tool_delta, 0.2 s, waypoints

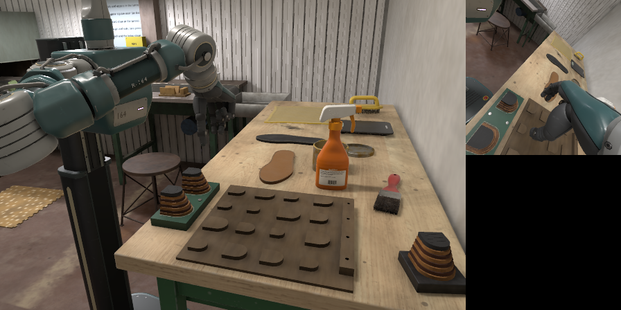R -57 231 760, 1 100 0, 32 0 95, 70, tips 15 4 124, 24 90 126, 7 89 126, -10 40 66, -22 40 59. Camera 1314, -1 35 94, 100 3 0

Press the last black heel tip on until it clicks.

done
